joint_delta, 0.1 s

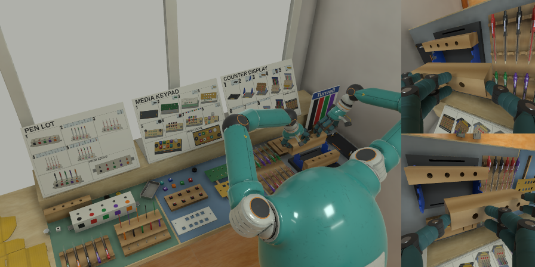R joints 88 107 -86 100 -52 63 90, 430 -427 188, 16 39 -90, -6 92 39, 50, tips 0 -35 146, 12 33 147, -12 33 147. L joints 124 10 -96 75 105 -41 -14, 428 -280 186, 15 -49 -86, 27 86 -44, 50, tips 0 35 146, 12 -33 147, -12 -32 146. Torso joints 462. Base. Camera -497 682 1259, 69 -36 -63, -46 -89 0

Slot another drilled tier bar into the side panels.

R480508485446536516418485t500512497i500500500m500500500 L495418513398515492476485t500489498i500501500m500500500 B500500500
